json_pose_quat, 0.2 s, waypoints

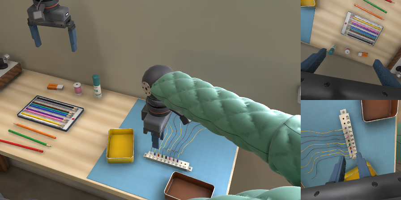R 478 -396 84, 0 0 -100, -99 14 0, 26. L 640 -35 257, 0 0 -100, 0 100 0, 110. Camera -117 -510 754, 74 17 -65, 22 -97 0
{"right": {"position": [0.478, -0.396, 0.084], "rotation": [0.001, -0.655, 0.756, 0.001], "gripper": 0.026}, "left": {"position": [0.640, -0.035, 0.257], "rotation": [0.001, 0.000, -1.000, -0.001], "gripper": 0.110}}

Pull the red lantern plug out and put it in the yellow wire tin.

{"right": {"position": [0.478, -0.397, 0.069], "rotation": [0.001, -0.651, 0.759, 0.000], "gripper": 0.012}, "left": {"position": [0.641, -0.034, 0.256]}}
